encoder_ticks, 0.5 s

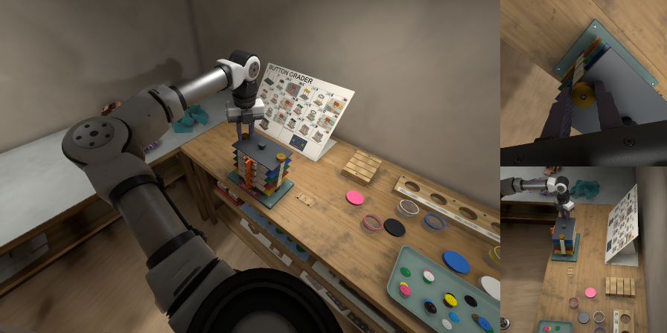R joints -60 105 86 93 75 94 -55, 760 117 186, 0 0 -100, 37 -93 0, 27. Torso joints 603. Base. Head 10 47. Camera 248 13 595, 67 11 -73, 17 -99 0
1361,3240,3023,3102,2902,3114,1426,27,603,0,0,2048,2158,2584

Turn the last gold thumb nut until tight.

1365,3224,3010,3100,2918,3128,1676,17,603,0,0,2048,2160,2583
